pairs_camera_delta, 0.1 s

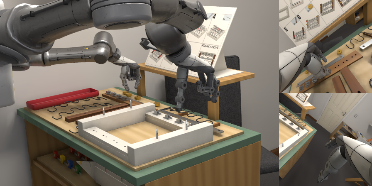R 147 23 1237, 5 96 27, 81 -19 55, 104, tips 9 -10 133, 26 112 135, 7 113 135, -11 43 72. L -33 -26 1964, 8 96 28, -81 23 -54, 14, tips 15 -29 134, 16 -73 135, 7 -47 80, -11 -43 71. Base. Camera 592, -5 -96 -26

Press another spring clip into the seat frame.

R: position x=+0 y=+0 z=+0 thumb thumb_x=+0 thumb_y=+0 thumb_z=+0 ring ring_x=+0 ring_y=+0 ring_z=+1 | L: position x=-24 y=+1 z=+46 rotation rx=+0.1 ry=-0.1 rz=-0.1 grip=-1 thumb thumb_x=+0 thumb_y=+0 thumb_z=+0 index index_x=+0 index_y=+0 index_z=+0 middle middle_x=+0 middle_y=+0 middle_z=+0 ring ring_x=+0 ring_y=+0 ring_z=+0 | base forward=+0 left=+0 turn_left=+0.0
